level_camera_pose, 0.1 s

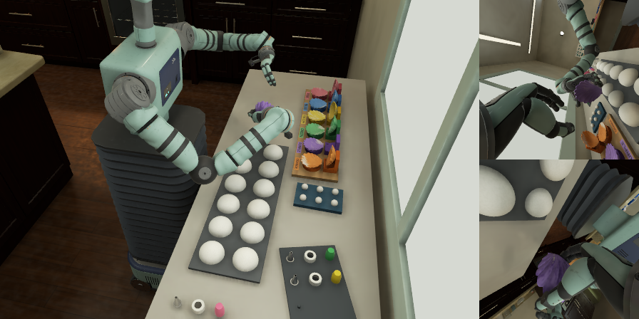R 88 771 1148, 29 22 93, -91 37 20, 71, tips 13 -7 104, 18 78 105, 3 76 105. L 120 712 1250, 37 70 -61, 26 55 79, 34, tips 13 -16 105, 18 -63 106, 3 -63 105. Base. Camera 1811, 0 66 75, 100 1 0
R522693537529522593409537520071t500500500i500500500m500500500 L530678562537570439526555579034t500500500i500500500m500500500 B500500500

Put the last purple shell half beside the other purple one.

R521690539520505598414548516057t500507501i500495500m500499500 L521675554524570433538557573034m500501500
